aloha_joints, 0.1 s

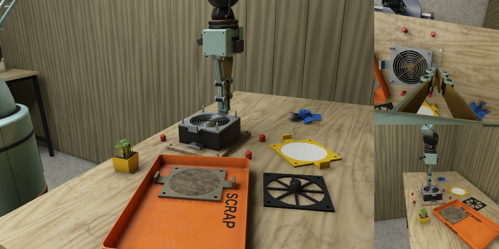R joints 47 37 110 0 33 -137, 521 -532 99, 0 0 -100, 100 0 0, 5. Torso joints 148. Base. Camera -371 -1000 408, 77 53 -35, 55 -83 -5
[0.825, 0.650, 1.912, 0.000, 0.581, -2.392, 0.03, 0.148, 0.000, 0.000, 0.000]

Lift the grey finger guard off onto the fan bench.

[0.825, 0.639, 1.910, 0.000, 0.593, -2.391, 0.00, 0.148, 0.000, 0.000, 0.000]
